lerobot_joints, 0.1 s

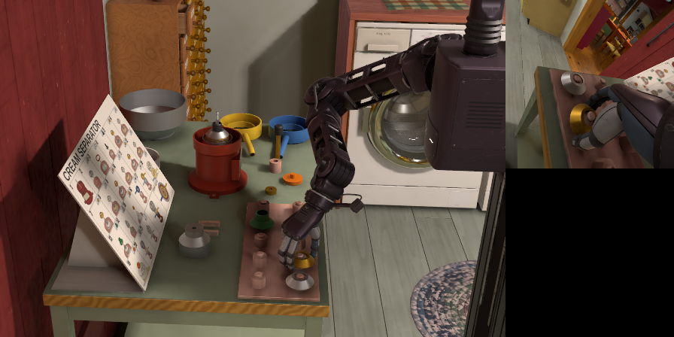R joints 60 29 -104 120 17 -63 69, 367 40 17, 1 1 -100, 76 65 1, 54, tips 13 5 105, 20 72 105, 5 72 106, -8 34 55, -18 33 50. Torso joints 638. Base. Camera 418 1341 892, 4 -89 -45, -100 -5 2
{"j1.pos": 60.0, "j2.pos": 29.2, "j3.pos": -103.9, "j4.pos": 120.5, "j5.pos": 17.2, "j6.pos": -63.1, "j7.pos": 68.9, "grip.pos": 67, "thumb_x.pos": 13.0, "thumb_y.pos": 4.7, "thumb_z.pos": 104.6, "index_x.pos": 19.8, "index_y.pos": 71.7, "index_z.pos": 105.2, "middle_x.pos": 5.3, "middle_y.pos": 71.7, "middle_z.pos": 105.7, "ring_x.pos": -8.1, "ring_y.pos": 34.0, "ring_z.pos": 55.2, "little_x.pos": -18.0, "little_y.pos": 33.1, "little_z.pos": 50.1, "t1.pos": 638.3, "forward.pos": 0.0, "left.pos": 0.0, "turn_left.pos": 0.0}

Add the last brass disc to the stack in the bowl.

{"j1.pos": 60.0, "j2.pos": 29.2, "j3.pos": -103.9, "j4.pos": 120.5, "j5.pos": 17.2, "j6.pos": -63.1, "j7.pos": 68.9, "grip.pos": 48, "thumb_x.pos": 13.0, "thumb_y.pos": 12.7, "thumb_z.pos": 104.6, "index_x.pos": 19.8, "index_y.pos": 67.7, "index_z.pos": 105.2, "middle_x.pos": 5.3, "middle_y.pos": 66.7, "middle_z.pos": 104.7, "ring_x.pos": -8.1, "ring_y.pos": 34.0, "ring_z.pos": 53.2, "little_x.pos": -18.0, "little_y.pos": 33.1, "little_z.pos": 48.1, "t1.pos": 638.3, "forward.pos": -0.1, "left.pos": -0.2, "turn_left.pos": 0.0}
